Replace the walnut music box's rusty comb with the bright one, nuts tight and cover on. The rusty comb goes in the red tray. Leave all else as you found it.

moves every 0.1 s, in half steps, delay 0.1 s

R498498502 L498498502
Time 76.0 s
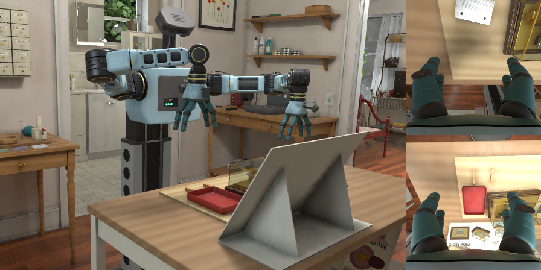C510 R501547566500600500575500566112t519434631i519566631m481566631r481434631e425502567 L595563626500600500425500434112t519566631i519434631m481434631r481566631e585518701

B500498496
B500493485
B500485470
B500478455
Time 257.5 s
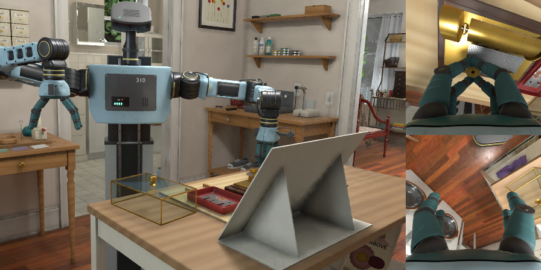C510 R397546546500600500599500515112t519434631i519566631m481566631r481434631e333504588 L563582586500600500440500420000t519502629i519493631m481496630r481505631e560525662

L500498502500644500500
L500498502500644500500
L500498502500642500500
L500498500500642500500
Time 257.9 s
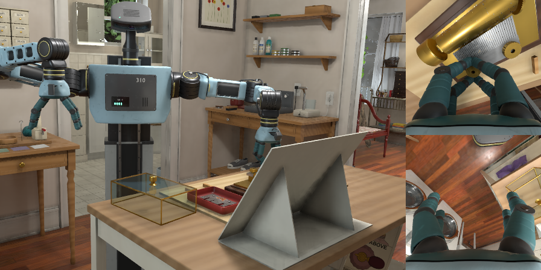C510 R397546546500600500599500515112t519434631i519566631m481566631r481434631e333504587 L563582586500600500401500487000t519502629i519493631m481496630r481505631e560525662

L500498500500644500500
L500498500500644500500
L500498500500644500500
L500498500500644500500
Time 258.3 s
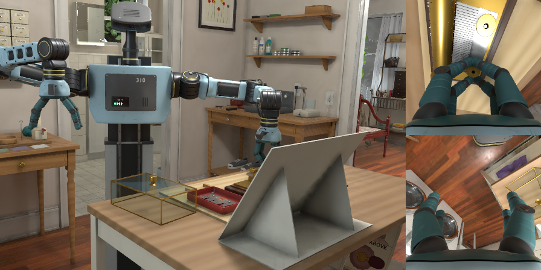C510 R397546546500600500599500515112t519434631i519566631m481566631r481434631e333504587 L563582586500600500427500569000t519502629i519493631m481496630r481505631e560525662

L498498500500636500500
L498498502500600500500
hold
L498498502500524500500
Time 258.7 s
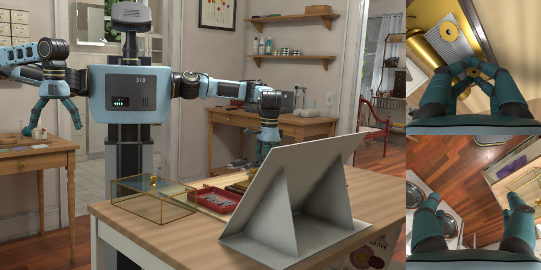C510 R397546546500600500599500515112t519434631i519566631m481566631r481434631e333504587 L564582585500600500477500597000t519502629i519493631m481496630r481505631e560525662

Lt500473480i500543461m500541462r500458462
Lt500477485i500538470m500536471r500463471
hold
hold
L498498502500484500500t499480487i500535474m500533475r500466475
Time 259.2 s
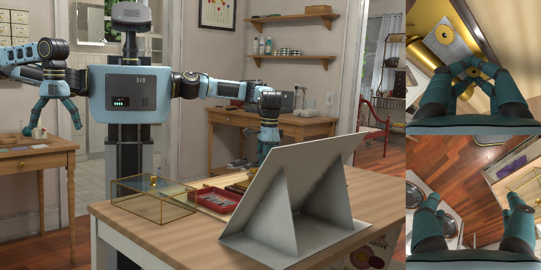C510 R397546546500600500599500515112t519434631i519566631m481566631r481434631e333504588 L564582585500600500483500599000t519502630i519493631m481496631r481505631e560525662

L498498502500464500500t499492494i500520487m500517488r500481488
L498498502500426500500t499508500i500499497m500497498r500502498
L498498502500392500500t499513501i500491499m500489500r500510500
L498498502500368500500t500511502i500491501e502494500
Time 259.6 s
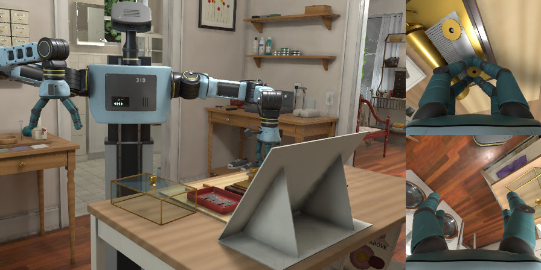C510 R397546546500600500599500515112t519434631i519566631m481566631r481434631e333504588 L564582585500600500460500592000t519507629i519493630m481493630r481506630e560525662

L498496502500358500500r500508501
L498498502500356500500i500497501
L498498502498354500500
L498498502498354500500
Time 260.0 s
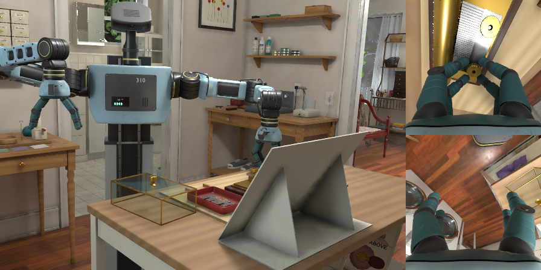C510 R397546546500600500599500515112t519434631i519566631m481566631r481434631e333504588 L564582586500600500408500538014t519516631i519485631m481485631r481515631e560525662

L498498502500352500500
L498498502500352500500
L498498502500352500500
L498498500500354500500
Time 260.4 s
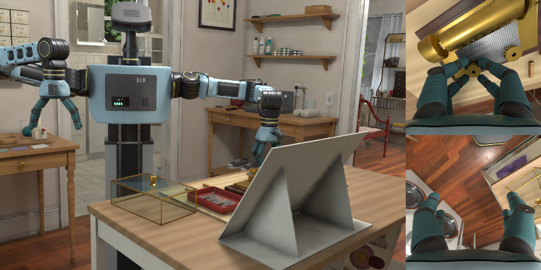C510 R397546546500600500599500515112t519434631i519566631m481566631r481434631e333504588 L564581586500600500409500459014t519516631i519485631m481485631r481516631e560525662

L498498500500354500500
L498498500500354500500
L498500502500352500500
L498500502500352500500
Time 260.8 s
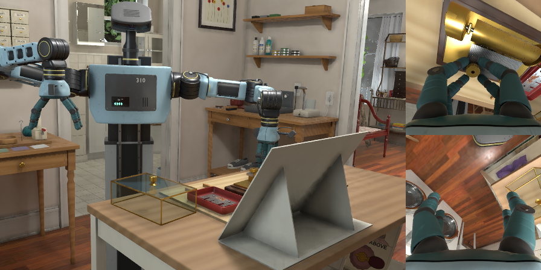C510 R397546546500600500599500515112t519434631i519566631m481566631r481434631e333504588 L563581585500600500477500403014t519516631i519485631m481485631r481516631e560525662

L498498502500352500500
L498498502500354500500
L498498502500354500500
L498498502500354500500
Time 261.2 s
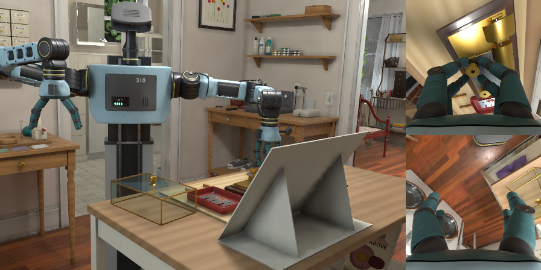C510 R397546546500600500599500515112t519434631i519566631m481566631r481434631e333504588 L563581586500600500546500411014t519516631i519485631m481485631r481516631e560525663

L498498502500352500500
L498498502500352500500
L498498500500352500500
L498498500500354500500e501496496
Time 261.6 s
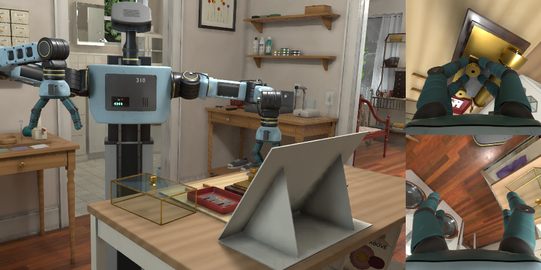C510 R397546546500600500599500515112t519434631i519566631m481566631r481434631e333504588 L563581586500600500596500473014t519516631i519485631m481485631r481516631e560525663

L498500502500354502500
L500498502498354502500
L500500502498352500500
L500498502500352500500
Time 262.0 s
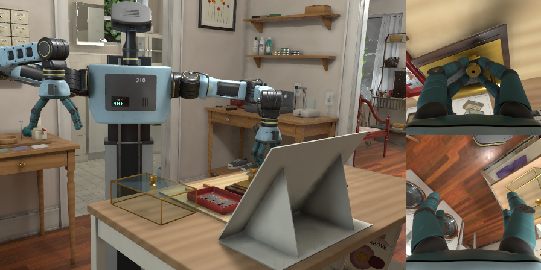C510 R397546546500600500599500515112t519434631i519566631m481566631r481434631e333504587 L564581586500600500580500560014t519516631i519485631m481485631r481516631e560525663

L498498502500360500500
L498498502500398500500
hold
hold
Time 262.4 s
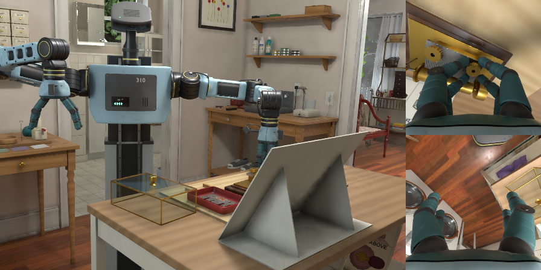C510 R397546546500600500599500515112t519434631i519566631m481566631r481434631e333504587 L564581586500600500530500595014t519516631i519485631m481485631r481516631e560525662

hold
hold
hold
Lt500495500i500505500m500504500r500495500
L496498501
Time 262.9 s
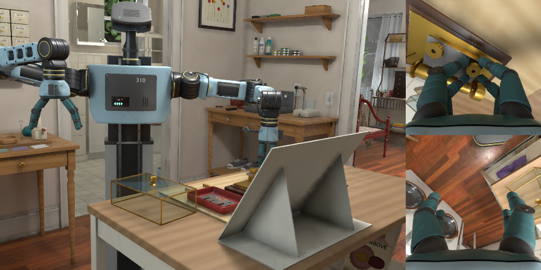C510 R397546546500600500599500515112t519434631i519566631m481566631r481434631e333504587 L564581586500600500527500596014t519516631i519485631m481485631r481516631e560525662

Lt500495500i500505500m500504500r500495500
Lt500495500i500505500m500504500r500495500
Lt500495500i500505500m500504500r500495500
Lt500495500i500505500m500504500r500495500
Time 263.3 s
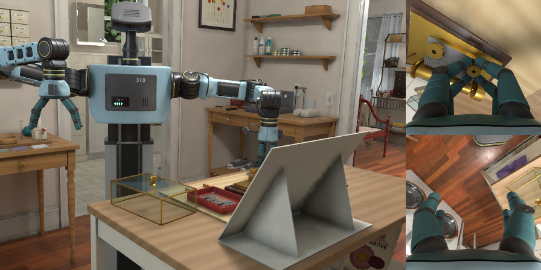C510 R397546546500600500599500515112t519434631i519566631m481566631r481434631e333504587 L563581586500600500528500596000t519508631i519492631m481490631r481509631e560525662

L498500502500508500500t500496500i500504500m500504500r500495500
L498500502500522500500m500504501
L498500502500552500500t500492496i500511495m500509496r500490495
L498498502500590500500t500484492i500524487m500521489r500478488
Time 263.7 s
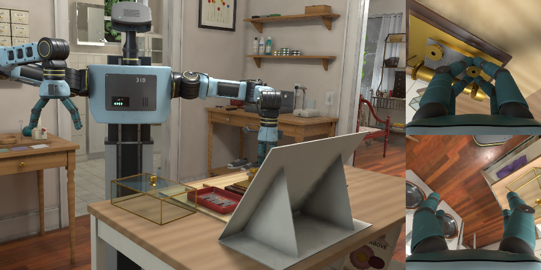C510 R397546546500600500599500515112t519434631i519566631m481566631r481434631e333504587 L563582586500600500534500594000t519506632i519493632m481493632r481507632e560525662

L498498500500620500500t500481489i500529481m500526483r500472482
L498498500500638500500t500478487i500533477m500529479r500468478
L498498500500644500500t499476484i500537472m500533475r500465473
L498498502500646500500t499473481i500541466m500536470r500461468
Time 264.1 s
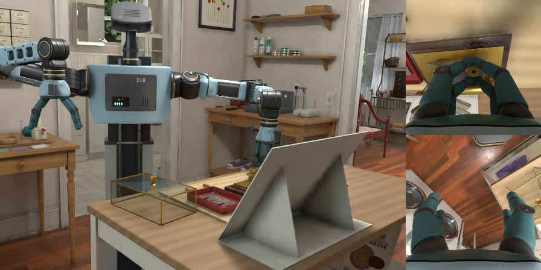C510 R397546546500600500599500515112t519434631i519566631m481566631r481434631e333504587 L563582586500600500583500556000t519503631i519494632m481495630r481505631e560525662

L498498502500646498500t499471478i500544460m500539464r500458462
L500498502500648498500t500469475i500546454m500542459r500456456
L500498500500648498500t500468473i500547450m500543455r500455452
L498496500500648500500r500455453
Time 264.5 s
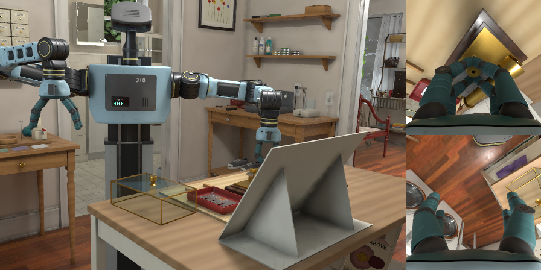C510 R397546546500600500599500515112t519434631i519566631m481566631r481434631e333504587 L563582586500600500595500468000t519502629i519494632m481496630r481504631e560525663

L498498500500648500500
L498498500500648500500
L498498500500648498500
L498498500500646498500t499469475e502494498
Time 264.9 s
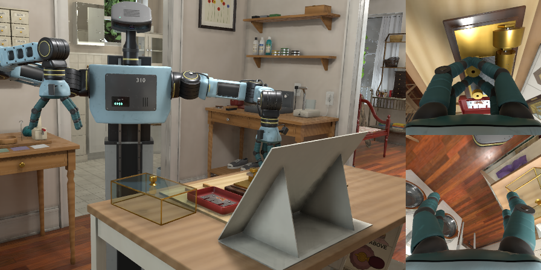C510 R397546547500600500599500515112t519434631i519566631m481566631r481434631e333504587 L563582586500600500551500414000t519502629i519494632m481496630r481504631e560526662

L498498502500646498500
L498496502500646500500
L498498502500648500500
L498498502500648500500
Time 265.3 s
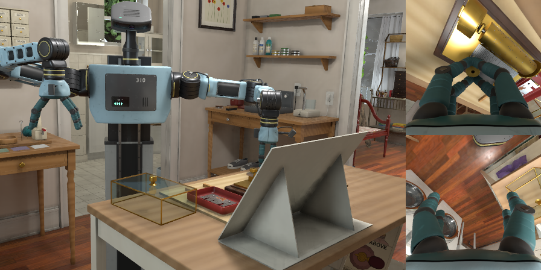C510 R397546546500600500599500515112t519434631i519566631m481566631r481434631e333504587 L563582586500600500463500407000t519502629i519494632m481496630r481504631e560525662

L498498502500648500500
L498498502500646500500
L498498502500646500500
L500498502500648500500
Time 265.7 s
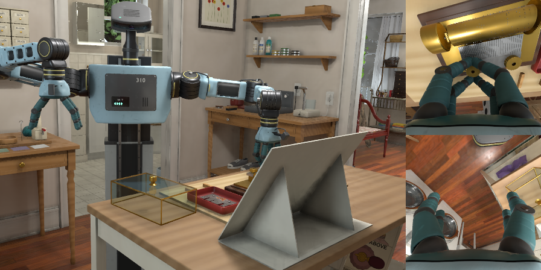C510 R397546546500600500599500515112t519434631i519566631m481566631r481434631e333504587 L563582586500600500411500454000t519502629i519494632m481496630r481504631e560525662

L500498500500648500500
L500498500500648500500
L498498500500646500500m500543456
L498498500500646500500
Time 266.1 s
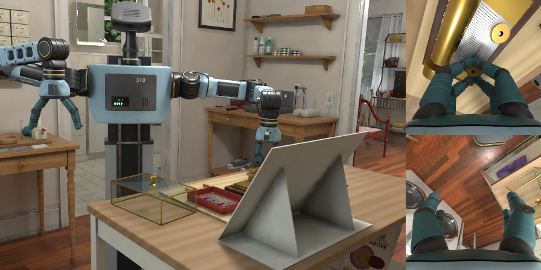C510 R397546547500600500599500515112t519434631i519566631m481566631r481434631e333504587 L563582586500600500410500543000t519502629i519494632m481496630r481504631e560525662

L498498500500648500500
L498498500500648500500
L498498500500624500500
L498498500500580500500
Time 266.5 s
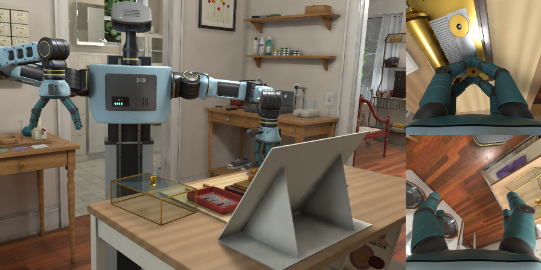C510 R397546546500600500599500515112t519434631i519566631m481566631r481434631e333504587 L563582586500600500467500594000t519502629i519494632m481496630r481504631e560525662

hold
hold
hold
Lt500472479i500544459m500539464r500459461
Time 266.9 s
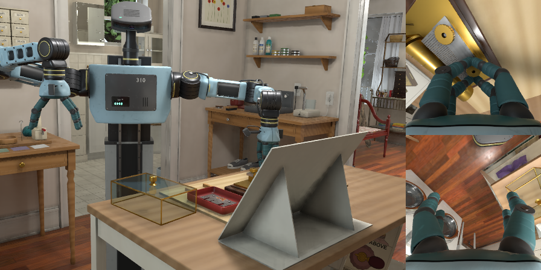C510 R397546546500600500599500515112t519434631i519566631m481566631r481434631e333504587 L563582586500600500483500599000t519502629i519494632m481496630r481504631e560525662

L498498500500498500500t500475482i500541464m500536469r500462466
L498498500500484500500t500483489i500533476m500528480r500470478
L498498500500464500500t500499497i500511492m500508494r500492493
L498500502498428500500t499511502i500493499m500491501r500509500
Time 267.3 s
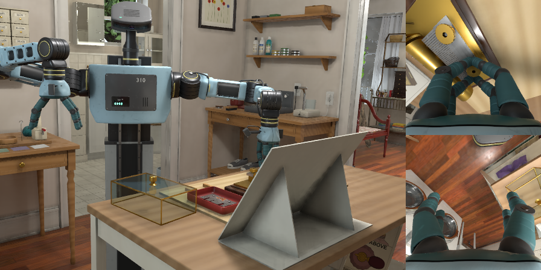C510 R397546546500600500599500515112t519434631i519566631m481566631r481434631e333504587 L563582586500600500479500598000t519503630i519494632m481495630r481505631e560525662

L496500503498394500500t499511501i500490500m500490501r500510500
L496498503500370500500i500491501
L498498502500358500500t500505501r500506501e502496498
L498498502500354500500
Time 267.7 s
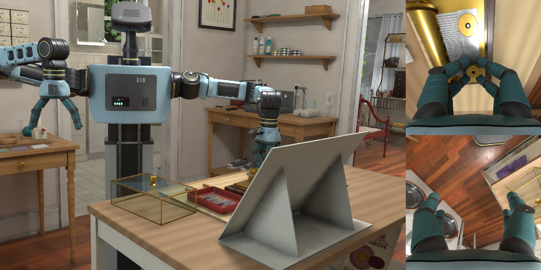C510 R397546547500600500599500515112t519434631i519566631m481566631r481434631e333504588 L563582586500600500423500564013t518515631i519485631m481486631r481514631e560525662

L500498502500354500500m500499500
L498498502500354500500
L498498502500352500500
L498498502500352500500
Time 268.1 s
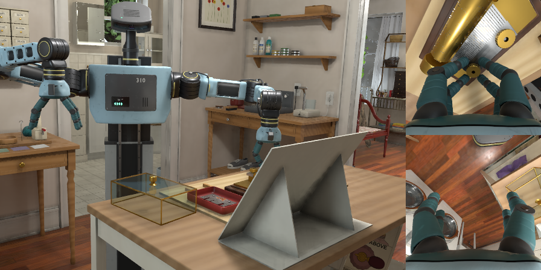C510 R397546546500600500599500515112t519434631i519566631m481566631r481434631e333504587 L563582586500600500401500488015t518516631i519484631m481485631r481516631e560525662

L498498502500352500500
L498498500500354500500
L498500502500354500500
L498500502500354500500
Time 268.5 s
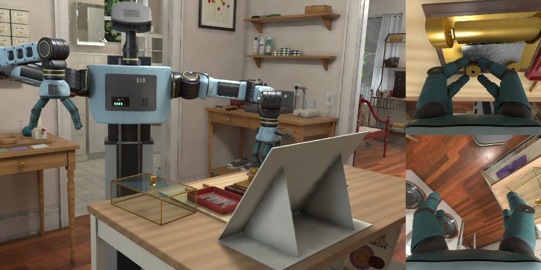C510 R397546546500600500599500515112t519434631i519566631m481566631r481434631e333504588 L563582586500600500433500426015t518516631i519484631m481485631r481516631e560525662

L498498502500354500500
L498498500500352500500
L498498500500352500500
L498498502500352500500
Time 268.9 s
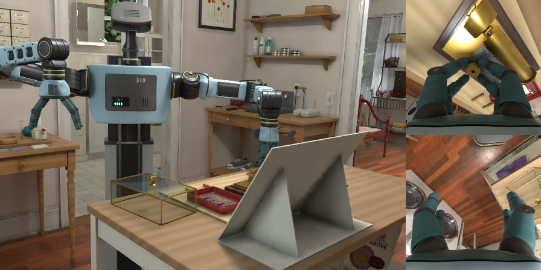C510 R397546546500600500599500515112t519434631i519566631m481566631r481434631e333504588 L563582586500600500517500402015t518516631i519484631m481485631r481516631e560525662

L498498502500354500500
L498498502500354500500
L498498502500354500500
L498498502500354500500e501496496
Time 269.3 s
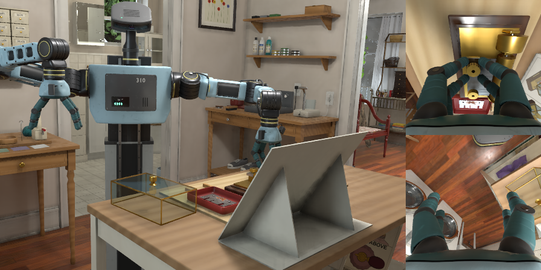C510 R397546546500600500599500515112t519434631i519566631m481566631r481434631e333504588 L563582586500600499583500445015t518516631i519484631m481485631r481516631e560526663

L498500502500352500500
L498498500500352500500
L498498500500352500500
L498498502500354502500
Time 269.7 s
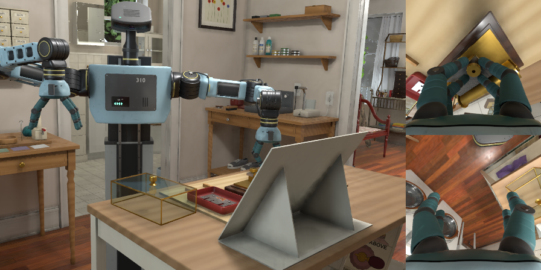C510 R397546546500600500599500515112t519434631i519566631m481566631r481434631e333504588 L563582586500600500599500513015t518516631i519484631m481485631r481516631e560525663

L500500502500354502500
L500500502500354500500
L498498502500360500500
L498498502500398500500
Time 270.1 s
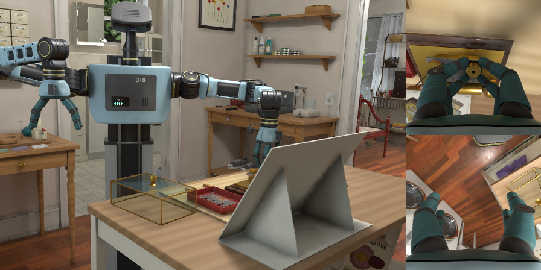C510 R397546546500600500599500515112t519434631i519566631m481566631r481434631e333504587 L563582586500600500559500581015t518516631i519484631m481485631r481516631e560525662

L498498502498442500500
hold
hold
hold
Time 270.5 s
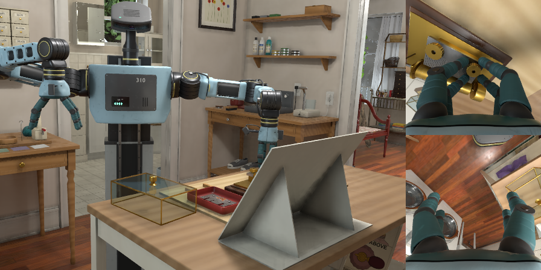C510 R397546546500600500599500515112t519434631i519566631m481566631r481434631e333504587 L563582586500600500528500596015t518516631i519484631m481485631r481516631e560525663

hold
Lt500494500i500505500m500505500r500495500
hold
Lt500494500i500505500m500505500r500495500
Lt500494500i500506500m500505500r500495500
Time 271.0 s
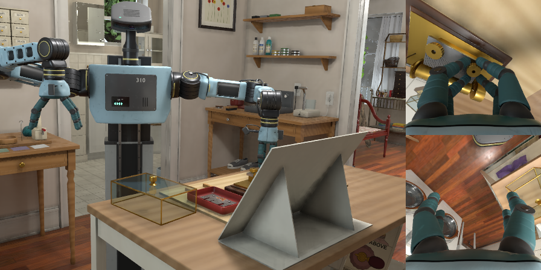C510 R397546546500600500599500515112t519434631i519566631m481566631r481434631e333504587 L563582586500600499528501596006t518511631i519488631m481489631r481512631e560525663

Lt500494500i500505500m500505500r500495500
Li500506500m500505500r500495500
L498498500500508500500t500498499i500502499m500502499r500498499
L498498500500522500500t500486493i500519490m500518491r500482491
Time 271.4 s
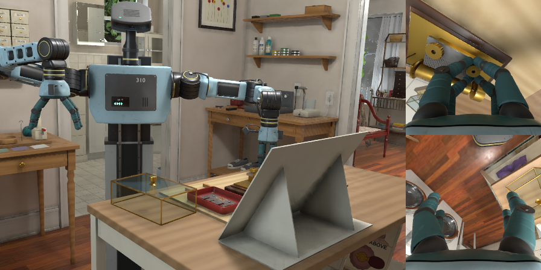C510 R397546546500600500599500515112t519434631i519566631m481566631r481434631e333504587 L563582586500600499528500596000t518506632i519492632m481493631r481508631e560525663

L498498500500554500500t500480488i500528482m500526483r500473483
L498498502500590500500t500480488i500529481m500527482r500472482
L498498502500620500500t500478486i500534476m500530478r500468477
L498498502500638498500t500475483i500537471m500534473r500464472
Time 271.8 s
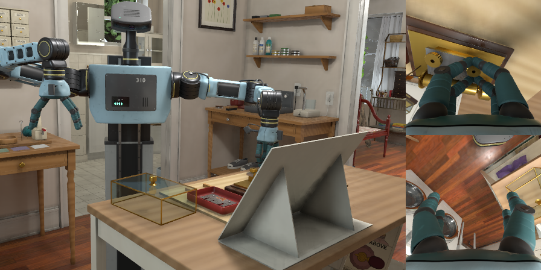C510 R397546546500600500599500515112t519434631i519566631m481566631r481434631e333504587 L563582586500600500557500582000t519503630i519494631m481496630r481506631e560525663

L498498502500644498500t500472480i500541465m500537467r500461466
L498498500500646498500t500470477i500543459m500540462r500458461
L498498500500648498500t500468474i500546453m500542456r500456455
L498498500500648500500
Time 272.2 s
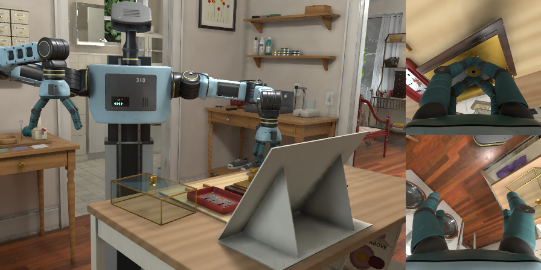C510 R397546546500600500599500515112t519434631i519566631m481566631r481434631e333504587 L563582586500600500598500518000t519503630i519494631m481496630r481505630e560525663

L498498502500648500500e501496496
L498498502500646500500
L498498500500646498500
L498498500500648498500
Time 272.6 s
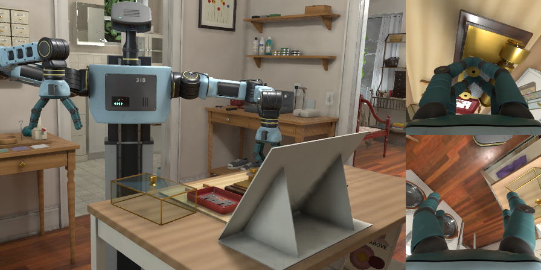C510 R397546546500600500599500515112t519434631i519566631m481566631r481434631e333504587 L563582586500600500574500433000t519502629i519494631m481497629r481505630e560525663

L498498500500648498500
L498498500500648498500
L498498500500648500500
L498498502500648500500
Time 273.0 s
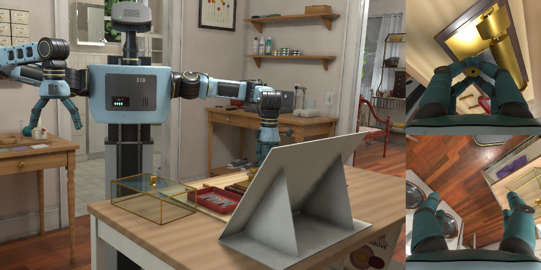C510 R397546546500600500599500515112t519434631i519566631m481566631r481434631e333504587 L563582586500600500502500400000t519502629i519494631m481497629r481505630e560525662

L498498502500646500500
L498498502500646500500
L498498502500646500500
L498498500500648500500
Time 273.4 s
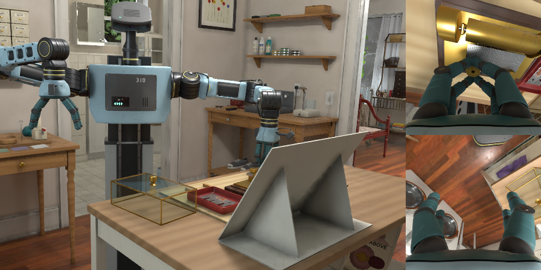C510 R397546546500600500599500515112t519434631i519566631m481566631r481434631e333504587 L563582586500600500436500423000t519502629i519494631m481497629r481505630e560525662

L498498500498648500500
L498498500498648500500
L498498500498648500500
L500498500500648498500
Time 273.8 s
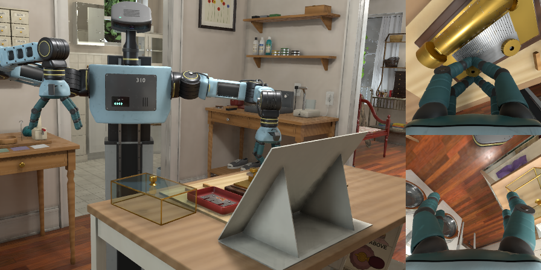C510 R397546547500600500599500515112t519434631i519566631m481566631r481434631e333504587 L563582586500600500400500494000t519502629i519494631m481497629r481505630e560525662

L500498500500646498500
L498498500500646498500e501496496
L498498500500646500500
L498498500500648500500
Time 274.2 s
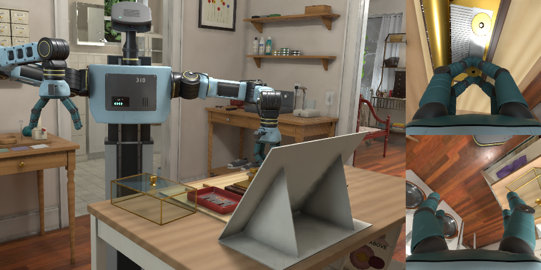C510 R397546546500600500599500515112t519434631i519566631m481566631r481434631e333504587 L563582586500600500434500575000t519502629i519494631m481497629r481505630e560525663

L498498500500624500500
L498498500500580500500
hold
hold
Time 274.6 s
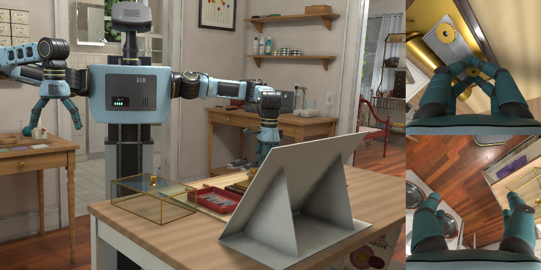C510 R397546546500600500599500515112t519434631i519566631m481566631r481434631e333504587 L563582586500600500482500598000t519502629i519494631m481497629r481505630e560525663

hold
hold
L498498500500484500500t499469475i500545454m500541458r500456456
L498498500500464500500t499477484i500537469m500533472r500464470
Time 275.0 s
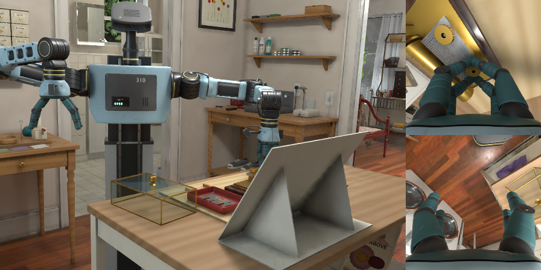C510 R397546547500600500599500515112t519434631i519566631m481566631r481434631e333504587 L563582586500600500482500598000t519502629i519494631m481497629r481505630e560525662

L498500500500428500500t499496496i500514491m500510493r500487492
L498500500500394500500t500511501i500493499m500491501r500507500
L498500502500370500500t500512502i500490501m500489502r500510501
L496498503500358500500
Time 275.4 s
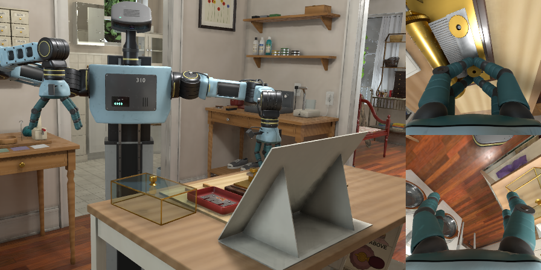C510 R397546546500600500599500515112t519434631i519566631m481566631r481434631e333504587 L564582585500600500446500584000t519509630i519492630m481492630r481507630e560525662

L496498503500354500500t500505501m500494501r500507501
L498496502500352500500t500501500i500498500r500503500
L498498502500352500500
L498498502500352500500
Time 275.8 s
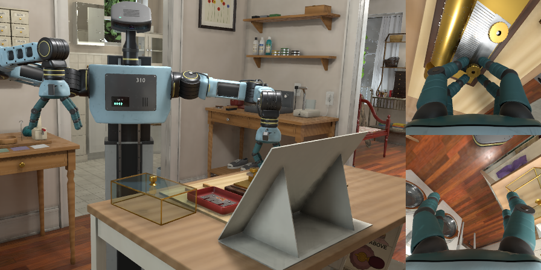C510 R397546546500600500599500515112t519434631i519566631m481566631r481434631e333504588 L563582585500600500402500519014t519516631i519485631m481485631r481516631e560525662

L498500502500354500500
L498498502500354500500
L498498502500354500500e502494500
L498498502500352500500
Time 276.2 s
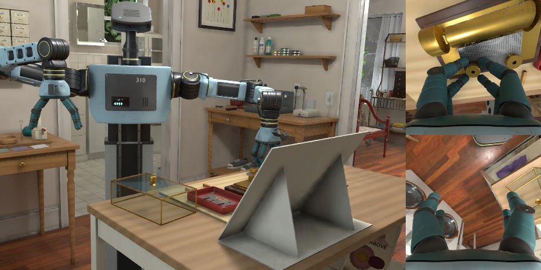C510 R397546546500600500599500515112t519434631i519566631m481566631r481434631e333504587 L563582586500600500425500434014t519516631i519485631m481484631r481516631e560525662

L498498502500352500500
L498498502500352500500
L498500502500354500500
L498500502500354500500
